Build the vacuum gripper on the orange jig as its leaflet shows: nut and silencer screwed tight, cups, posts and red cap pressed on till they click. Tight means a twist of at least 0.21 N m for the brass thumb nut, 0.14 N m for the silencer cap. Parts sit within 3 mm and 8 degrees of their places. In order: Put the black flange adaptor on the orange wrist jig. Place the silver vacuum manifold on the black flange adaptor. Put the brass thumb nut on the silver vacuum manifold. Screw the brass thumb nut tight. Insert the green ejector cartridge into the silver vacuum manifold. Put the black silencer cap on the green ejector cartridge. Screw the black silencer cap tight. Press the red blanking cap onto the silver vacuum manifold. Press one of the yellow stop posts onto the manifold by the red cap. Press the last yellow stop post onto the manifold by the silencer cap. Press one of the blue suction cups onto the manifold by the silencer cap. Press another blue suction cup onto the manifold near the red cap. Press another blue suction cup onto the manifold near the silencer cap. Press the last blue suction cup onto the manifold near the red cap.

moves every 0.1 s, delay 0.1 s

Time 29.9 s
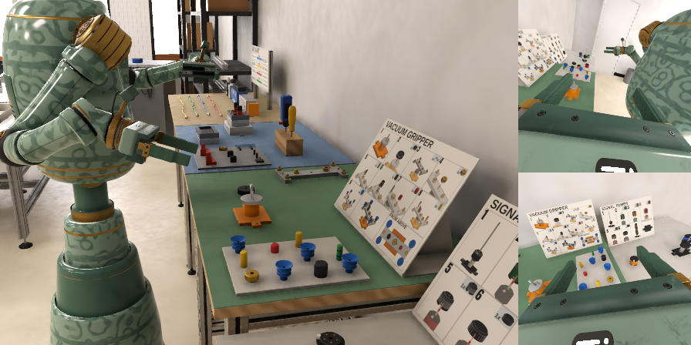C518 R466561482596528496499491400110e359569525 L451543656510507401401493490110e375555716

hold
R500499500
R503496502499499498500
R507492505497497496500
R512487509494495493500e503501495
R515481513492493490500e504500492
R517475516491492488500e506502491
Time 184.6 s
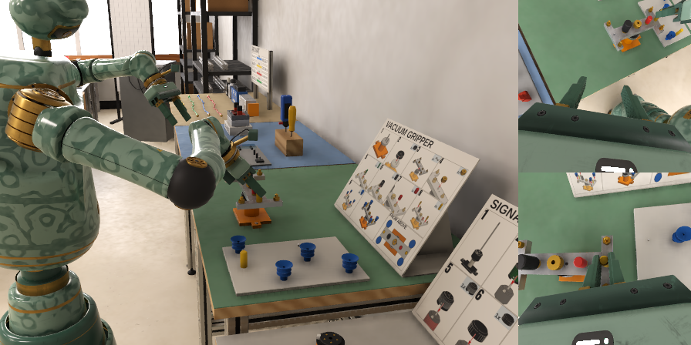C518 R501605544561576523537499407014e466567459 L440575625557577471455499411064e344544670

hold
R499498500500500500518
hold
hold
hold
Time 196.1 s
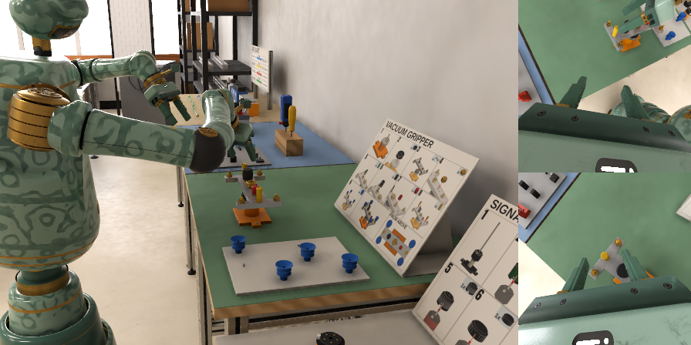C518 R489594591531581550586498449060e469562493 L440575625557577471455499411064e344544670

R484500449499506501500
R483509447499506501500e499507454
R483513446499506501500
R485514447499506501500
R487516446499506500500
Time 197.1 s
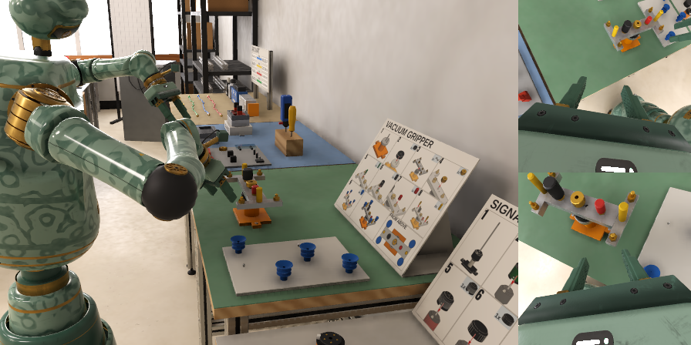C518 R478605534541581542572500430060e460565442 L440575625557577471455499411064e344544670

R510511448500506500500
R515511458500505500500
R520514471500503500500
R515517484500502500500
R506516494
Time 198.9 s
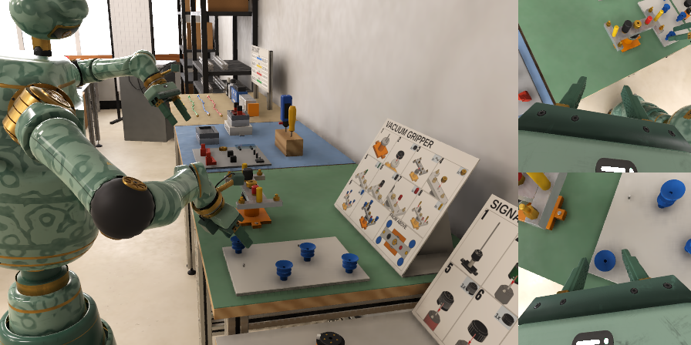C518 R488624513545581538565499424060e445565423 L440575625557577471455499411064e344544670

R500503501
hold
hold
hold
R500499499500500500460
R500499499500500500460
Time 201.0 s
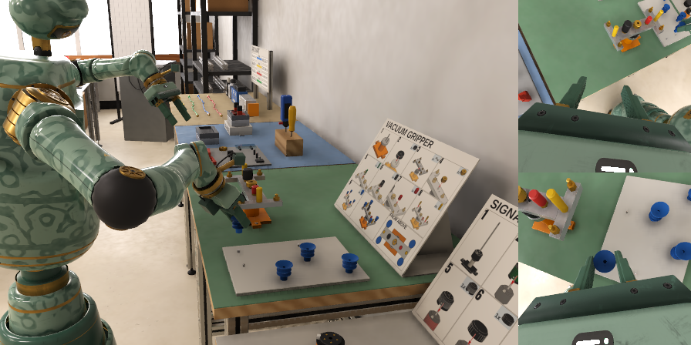C518 R489609514545581538565500424036e447559423 L440575625557577471455500411064e344544670

R504472540
R502479548500501500500
R500483551
R499488551
R499491552500501500500
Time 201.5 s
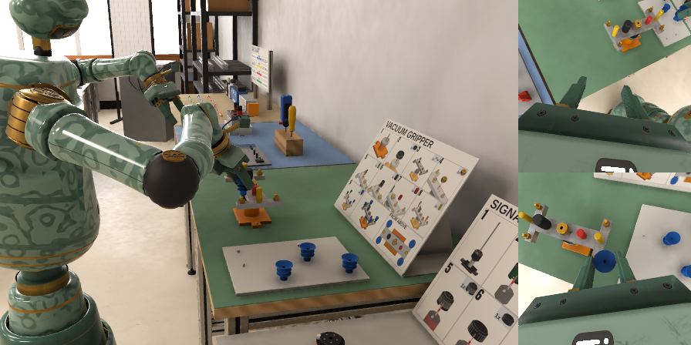C518 R491593539546581537564499423036e465559449 L440575625557577471455500411064e344544670

R500493552
R501494552501501499500
R502495552
R502495552
R503496552500501500500
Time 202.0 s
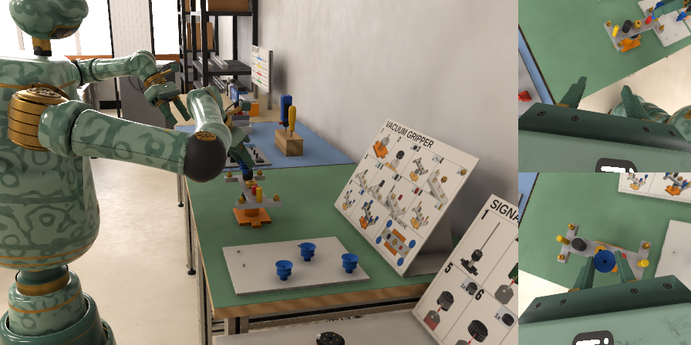C518 R492590567546581536563499422036e471558479 L440575625557577471455500411064e344544670

R503498550
R502500543
R502503535
R502509520
R501514507
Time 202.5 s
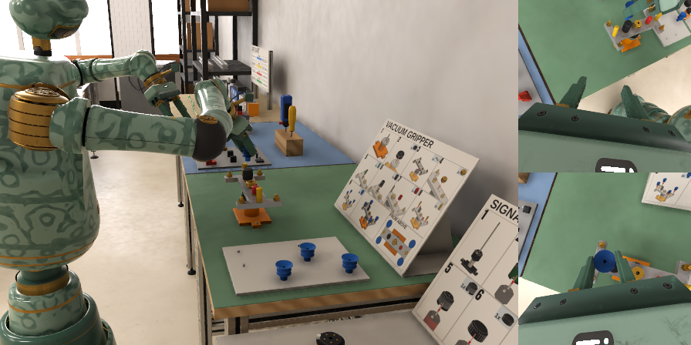C518 R494590591547581535562498421036e469557500 L440575625557577471455500411064e344544670

R500510500
hold
R500500499
hold
hold
hold
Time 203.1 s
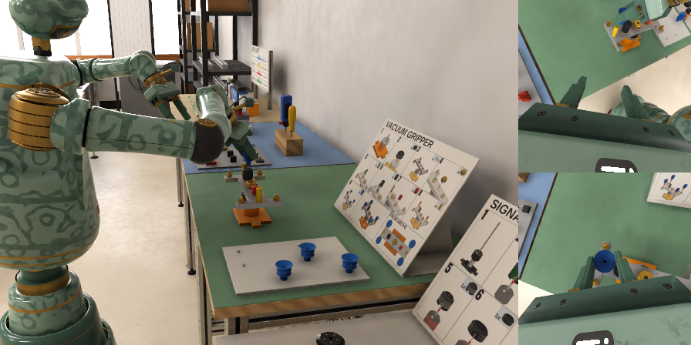C518 R494594591547581536562499422036e468559500 L440575625557577471455499411064e344544670

hold
R507503505501500500500
R515506510
R517507513501500499500
R516507513
R511507509
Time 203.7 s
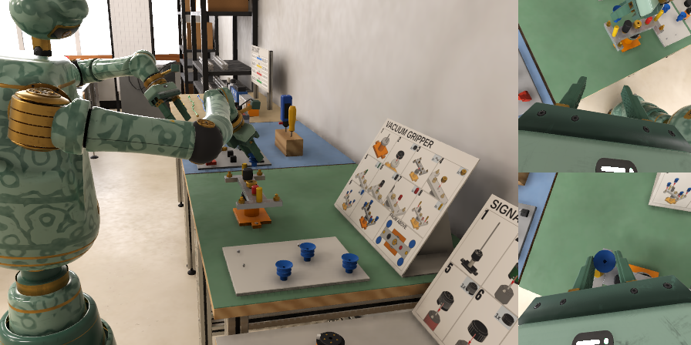C518 R500597595547580536562499421036e466560504 L440575625557577471455499411064e344544670

R506507505501500500500
R503506502
R501505500
R499504500
R499505500
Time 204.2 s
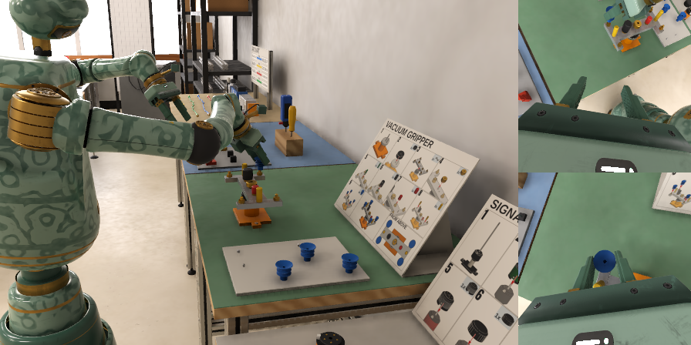C518 R503600597547580537562500422036e466561506 L440575625557577471455499411064e344544670

R500507500
R501508499
R501506500
R501506499
hold
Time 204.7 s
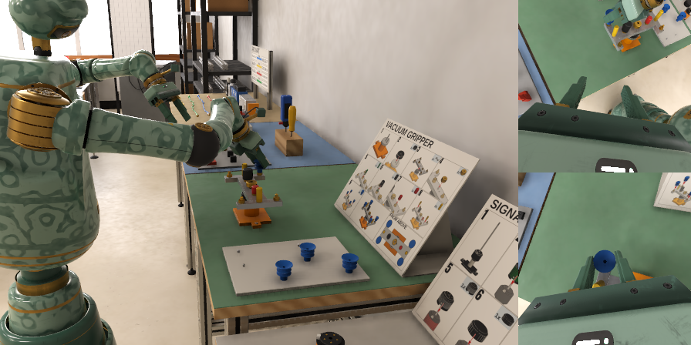C518 R503602598548580537562499422036e465562506 L440575625557577471455499411064e344544670

hold
R501502499
R501499499
R501498499
hold
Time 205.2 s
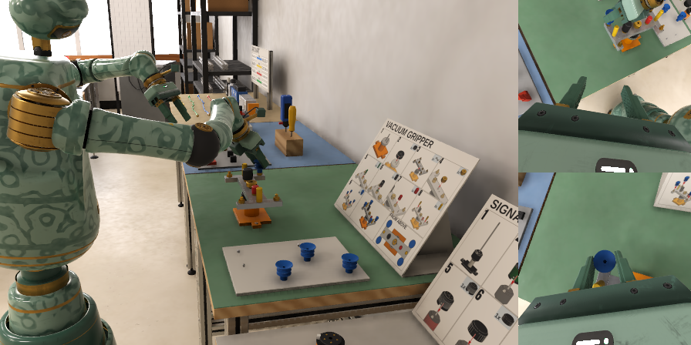C518 R503602598547580537562500422036e465562506 L440575625557577471455499411064e344544670

hold
R500499499
hold
hold
hold
R500499499500500500518
R501498499
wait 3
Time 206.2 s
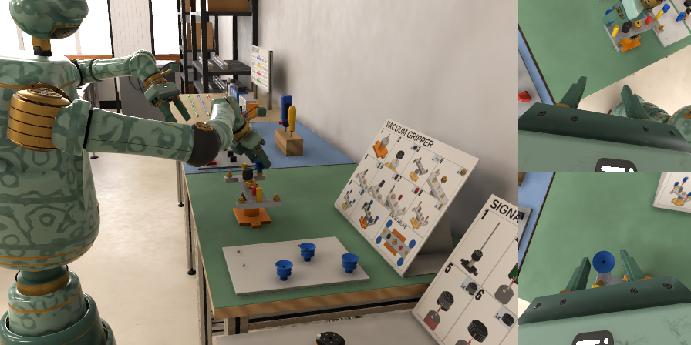C518 R503601597547580537562500422054e465562506 L440575625557577471455499411064e344544670

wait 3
R499486499500500500506
R498471498
R498461494501501500500
R500459487
R505471471500501499500
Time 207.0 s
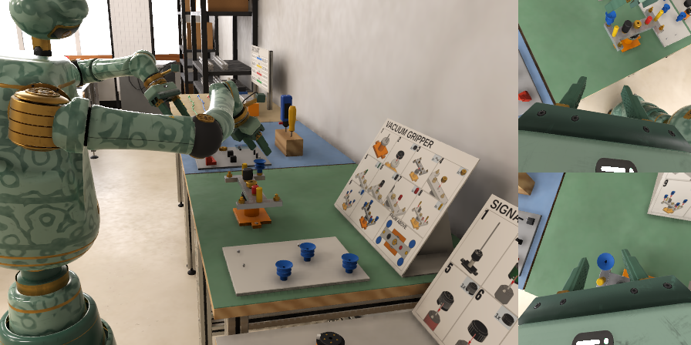C518 R502589596548580537561500421060e467557505 L440575625557577471455499411064e344544670

R510487456500502499500
R513500448
R514508448500502500500
R514513450500502499500
R514515449500502499500
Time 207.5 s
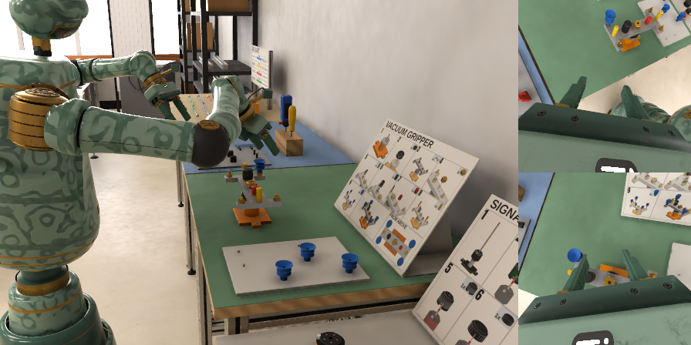C518 R509586569551578536559500419060e472557478 L440575625557577471455499411064e344544670

R513517450500502500500
R514517451500502500500
R514517451500502500500
R513517451501502499500
R513518451501502499500
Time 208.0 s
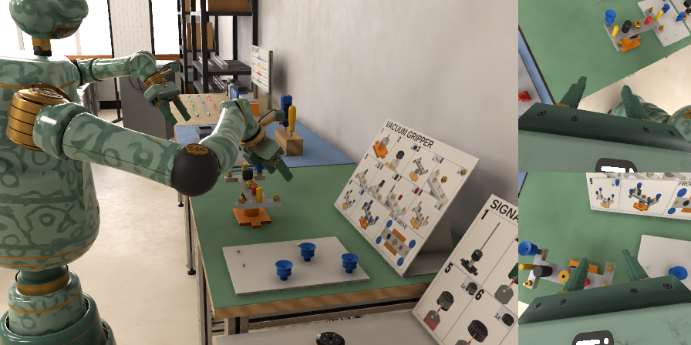C518 R515594545552578535556500417060e468561458 L440575625557577471455499411064e344544670

R514518451500502499500
R514517452500502499500
R513517452500502499500
R513518453500502500500
R513519454501502500500
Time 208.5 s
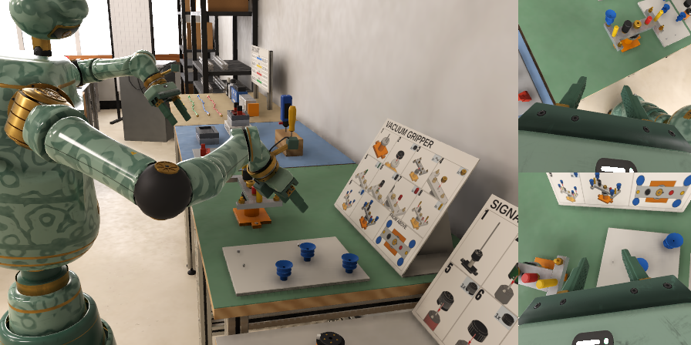C518 R523606515554577534553500415060e456563434 L440575625557577471455499411064e344544670

R511518461501502499500
R508517469
R504517483
R501516493
R500510499
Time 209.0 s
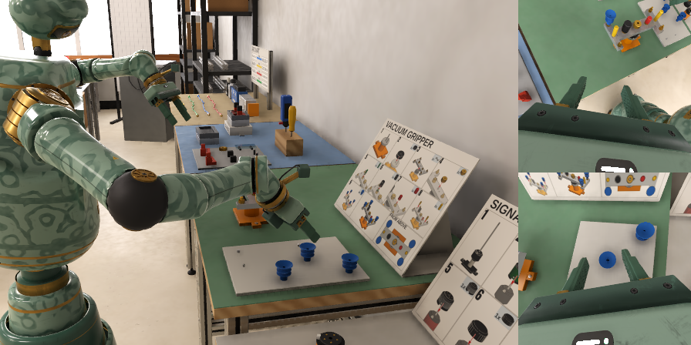C518 R526615502555576534551500414060e450563428 L440575625557577471455499411064e344544670

hold
hold
hold
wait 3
R501507501
R503515502499500500500
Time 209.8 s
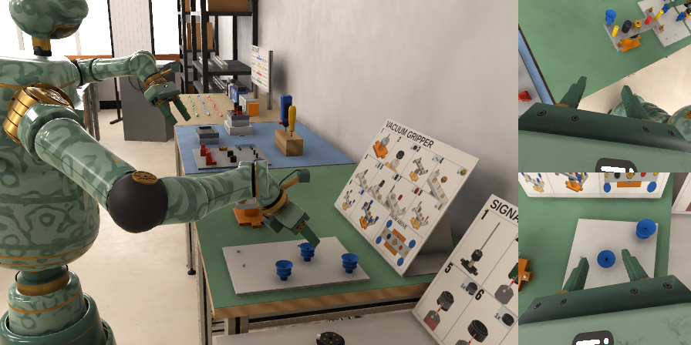C518 R526617502556576534551500414060e450564428 L440575625557577471455499411064e344544670

R504517502
R503514502
R502510502
R501506501
R500503501
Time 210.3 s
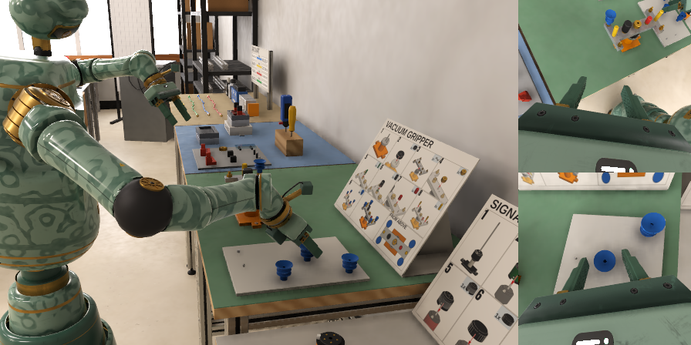C518 R528624503555576533551500414060e451567431 L440575625557577471455499411064e344544670

hold
hold
hold
R500499499500500500460
R500499499500500500460
R500499500500500500460
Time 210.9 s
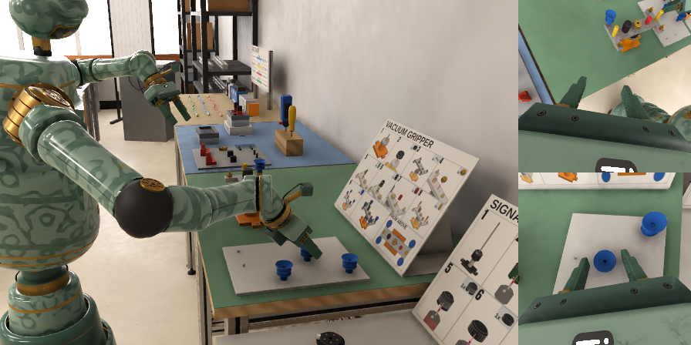C518 R528624503555576533551500414042e451568431 L440575625557577471455499411064e344544670

R499500500500500500490
R499500500500500500490
R500500500500500500490
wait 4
R500492500
R499484501
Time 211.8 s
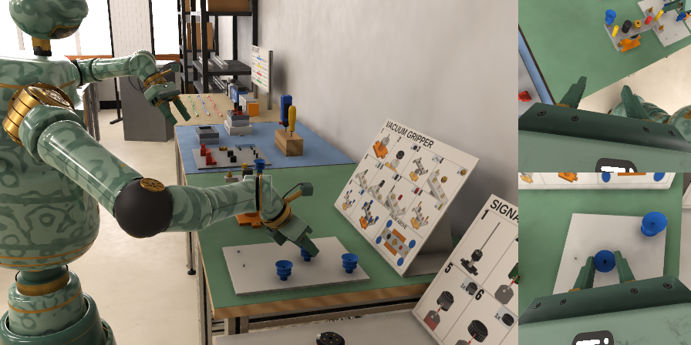C518 R528624503555577533551500414035e451568431 L440575625557577471455499411064e344544670

R495476506500499500500
R491471513500498500500
R484471523500494501500
R478472532500490501500
R475473535500488500500
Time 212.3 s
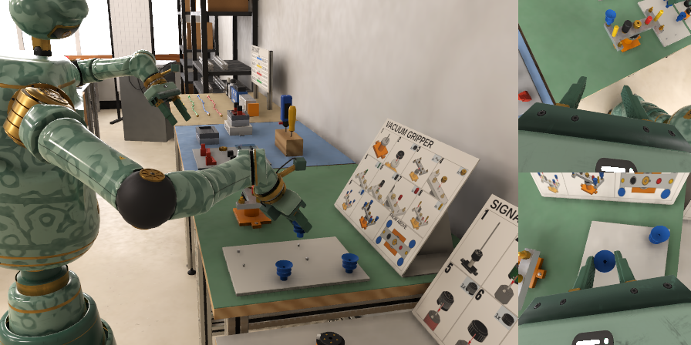C518 R522609513552577537559500419035e454563431 L440575625557577471455499411064e344544670

R475473537500488500500
R475474536500488500500
R475475535500489500500
R478479531500491500500
R482483526500493500500
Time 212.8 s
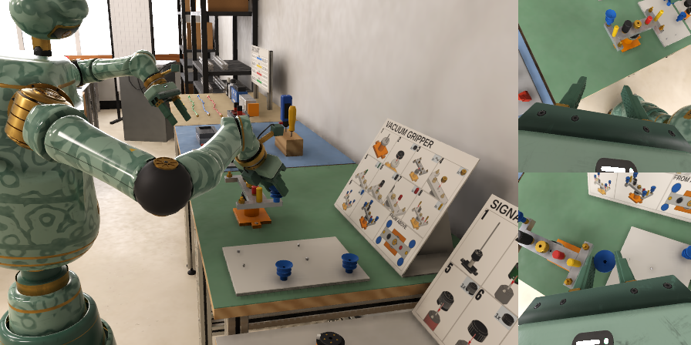C518 R510597530544577546573499432035e458561437 L440575625557577471455499411064e344544670

R487490518501496500500
R491496512
hold
hold
hold
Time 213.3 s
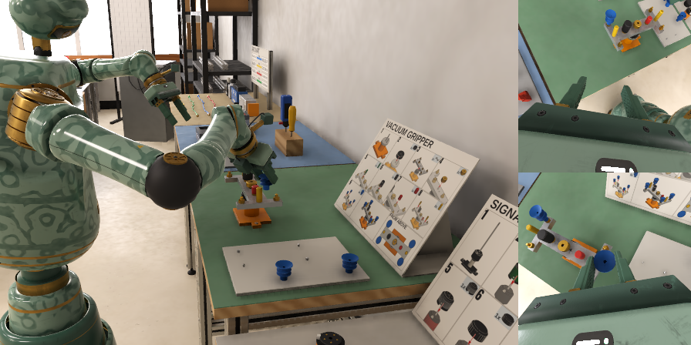C518 R505593538542576549576500435035e461560442 L440575625557577471455499411064e344544670

hold
hold
hold
R499500500
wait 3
R506503507
R511506514
R513508517
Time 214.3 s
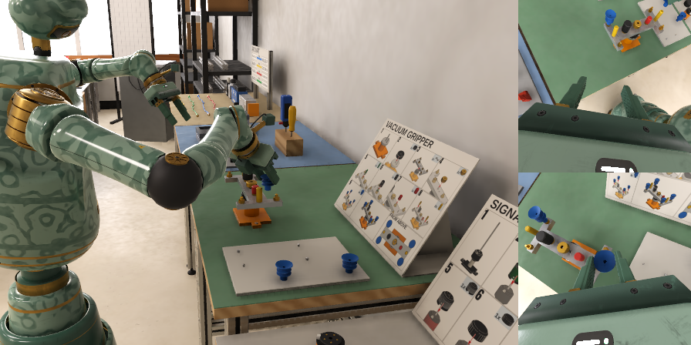C518 R508595541542577549576500435035e463561445 L440575625557577471455500411064e344544670

R513508516
R509508512
R505508507
R502506502
R500505500501499500500
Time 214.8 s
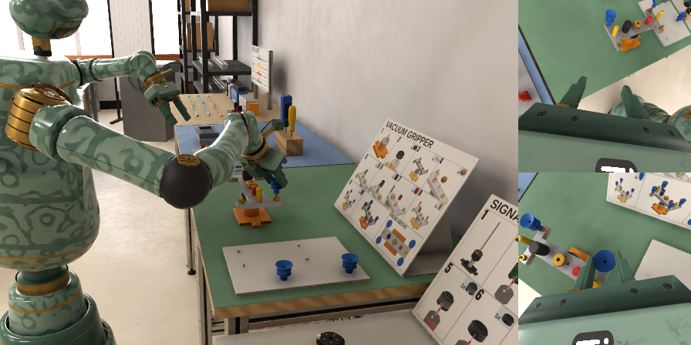C518 R512599546542576549576500435035e465564451 L440575625557577471455499411064e344544670

R499504500
R500504500500500500500
R500505500
R499505500
R499504499
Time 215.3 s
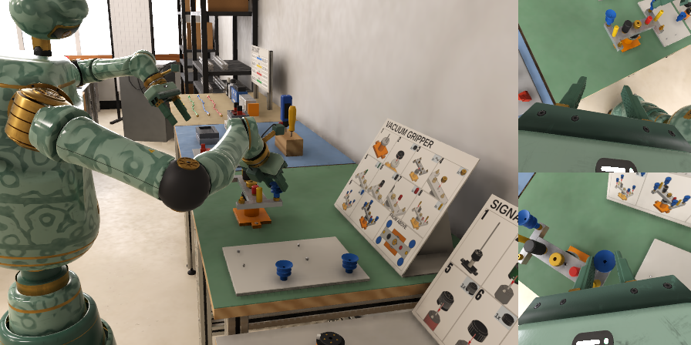C518 R512602546542576550577500436035e464565451 L440575625557577471455499411064e344544670

R500505499
R500505499
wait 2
R500502499
R500499499
R500498499
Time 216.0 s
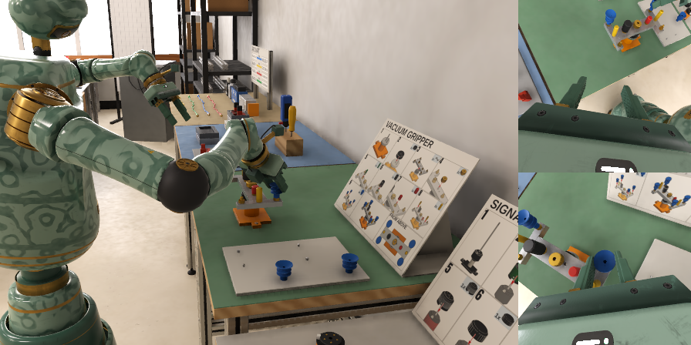C518 R512602546542576550577500436035e464566451 L440575625557577471455499411064e344544670

hold
hold
R500498499500500500519
hold
hold
hold
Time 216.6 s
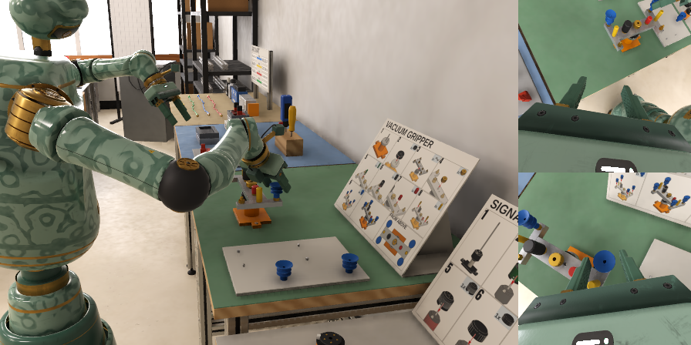C518 R512601546542576550577500436054e464565451 L440575625557577471455499411064e344544670

hold
R499500500
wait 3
R497490493500500500506
R496483483500501500500
R497489469499505501500
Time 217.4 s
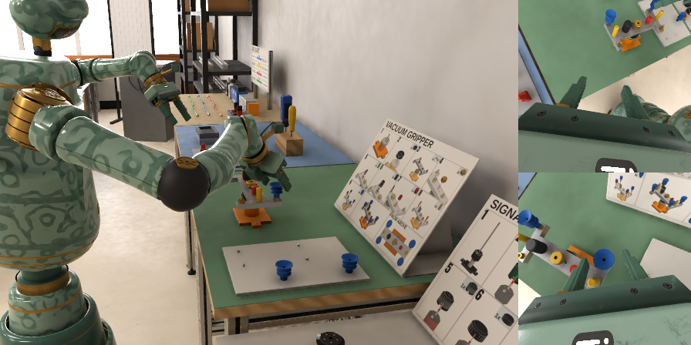C518 R511599544542576549576500436060e464564450 L440575625557577471455499411064e344544670

R499500457499509502500
R500508453499512502500
R501511451499514502500
R501512451498515501500
R501513451498515501500
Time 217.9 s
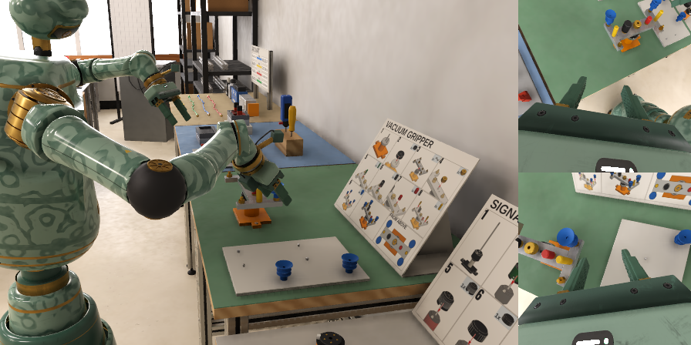C518 R511601520549578539562501421060e456561434 L440575625557577471455499411064e344544670

R501513452499515501500
R501513452500515501500
R501514452500515500500
R500514454499514500500
R500514459499512500500
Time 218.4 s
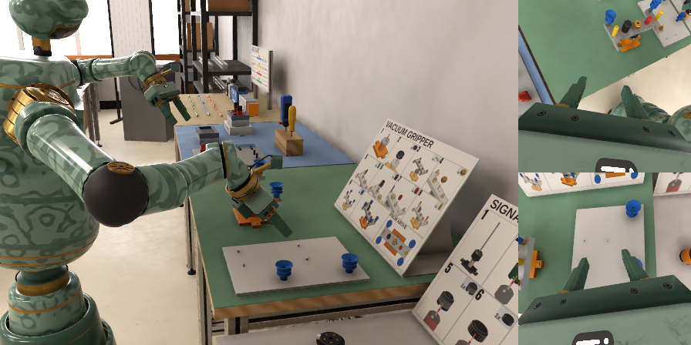C518 R511609491558579522535500406060e442557418 L440575625557577471455499411064e344544670

R500514466500509500500
R500515479500505500500
R500514490
R500509497
hold
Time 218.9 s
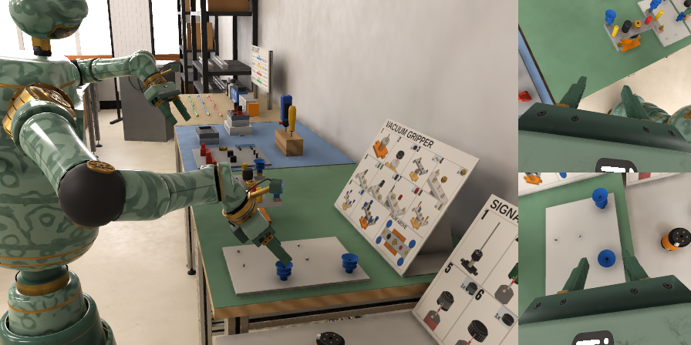C518 R511616481559579517526500404060e438555415 L440575625557577471455499411064e344544670

hold
hold
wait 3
R502507500500500499500
R504514501
R504516501
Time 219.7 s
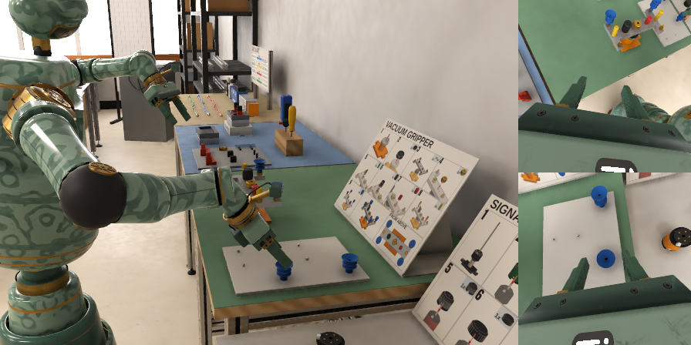C518 R511618481560578517527500404060e438556415 L440575625557577471455499411064e344544670

R504514501
R503510501
R501507500
R500503500
hold
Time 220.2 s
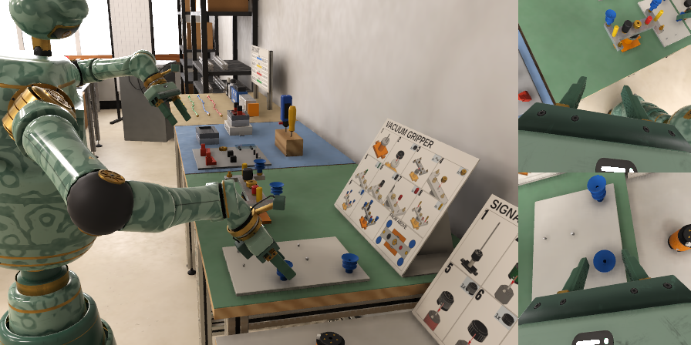C518 R513625482560578516527500404060e439560417 L440575625557577471455499411064e344544670

R500499500
hold
R500499500500501500460
R500499500500501500460
R500499500500500500460
R500500500500500500490
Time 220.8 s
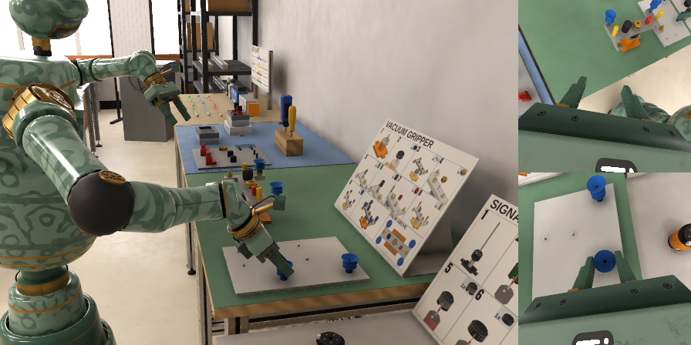C518 R513624482560578516526500403036e440560417 L440575625557577471455499411064e344544670

R499500500500500500490
R499500500500500500490
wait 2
R500492499
R499484501
R493478506500499500500
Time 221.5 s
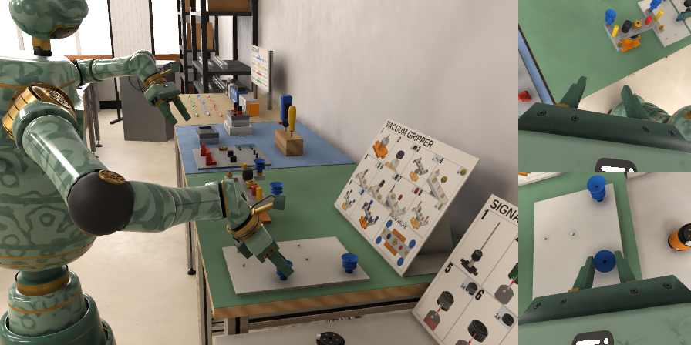C518 R513623482560578516526500403036e439559417 L440575625557577471455499411064e344544670

R486475513
R477477523500497500500
R470480533499494501500e508498505
R469482539499493501500
R471484541500493501500
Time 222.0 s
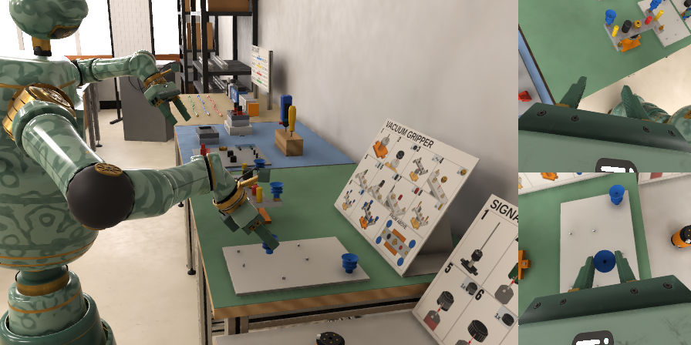C518 R502610494559578519532499405036e442557418 L440575625557577471455499411064e344544670

R473486544500493501500
R476486546500493501500
R479486548500493500500
R480486548500493500500
R479487547500493500500
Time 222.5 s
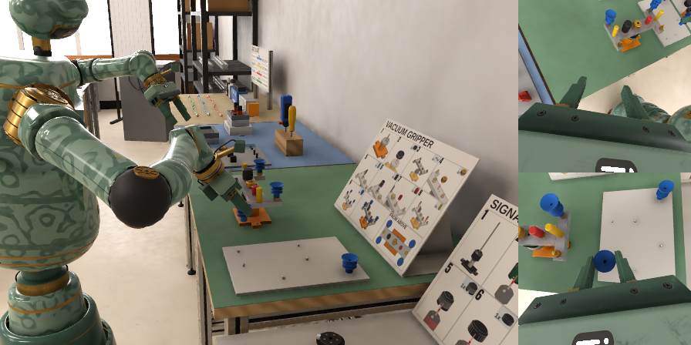C518 R490603519555579527544499410036e456564434 L440575625557577471455500411064e344544670

R478487547501493501500
R478486547501493501500
R479486548500493500500
R481487549500493500500
R484488549501493500500
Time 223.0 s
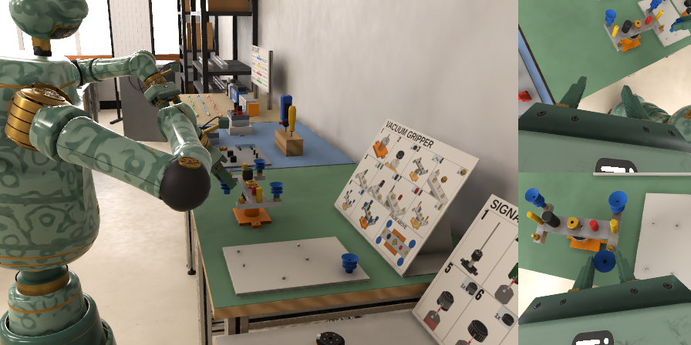C518 R480596543551579533554500416036e466565455 L440575625557577471455500411064e344544670

R487489550501493500500
R489490551501492499500
R491492551501493499500
R493493549501493499500
R495496543501495500500
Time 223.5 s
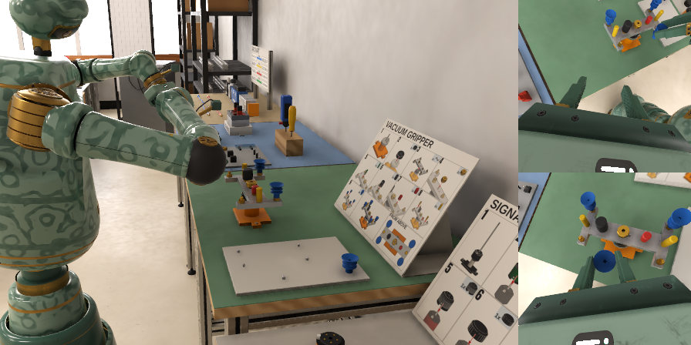C518 R473591571547579539565499424036e470563482 L440575625557577471455500411064e344544670

R496501535502497500500
R498508520
R500512507501499500500
R501509500
hold
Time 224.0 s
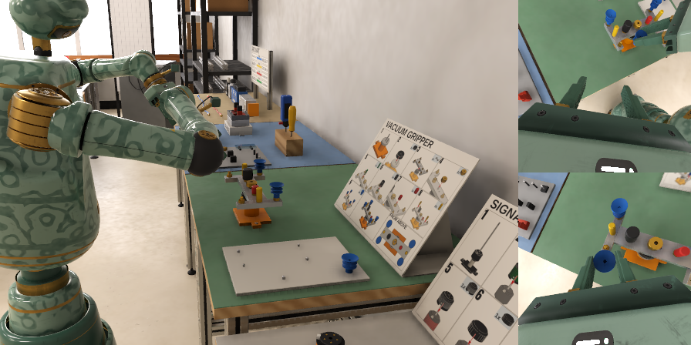C518 R472593586545578543569500428036e468564495 L440575625557577471455499411064e344544670

hold
hold
hold
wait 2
R506503506
R512506513500500499500
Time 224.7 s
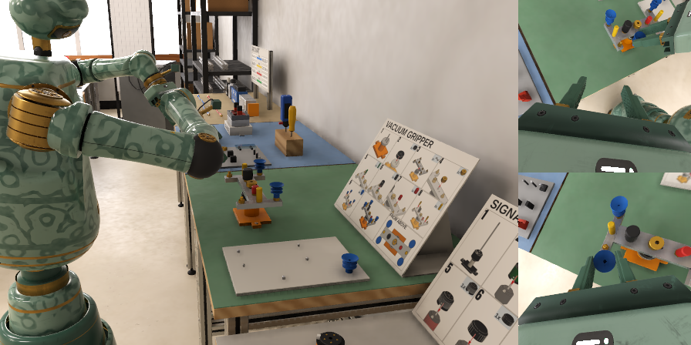C518 R473594587545578543569500428036e468565495 L440575625557577471455499411064e344544670

R515507515
R514507514500500499500
R511507511
R505507507
R502506502
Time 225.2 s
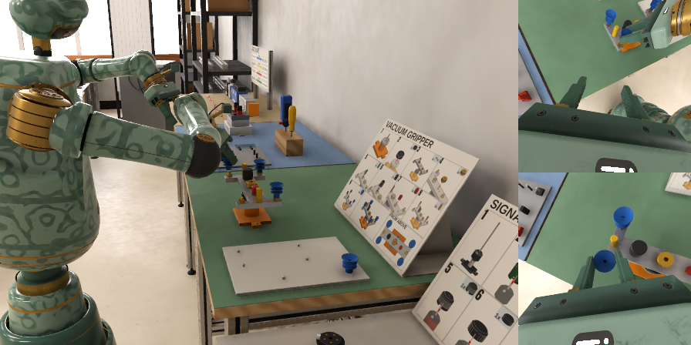C518 R480598593546578542569499428036e466566499 L440575625557577471455499411064e344544670

R500504500
R500504500
R500505500
R500505499
R500505499
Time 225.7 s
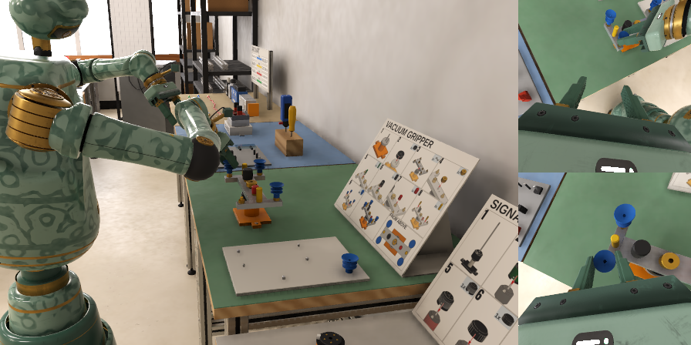C518 R480601594546578543569499428036e466568499 L440575625557577471455499411064e344544670

R500505500
R500505500
R500505499
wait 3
R500501499
R500498499
